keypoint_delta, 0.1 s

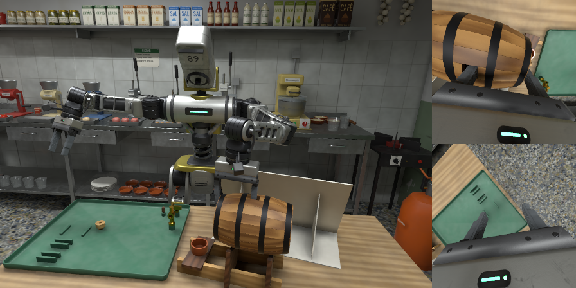R -565 318 940, -26 88 -39, -83 0 55, 75. L 58 375 680, -2 100 0, -96 -2 29, 88. Base. Camera 1403, 0 29 96, 100 -2 0

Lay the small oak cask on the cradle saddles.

R500500501 L500503502511501495493499501 B500500500
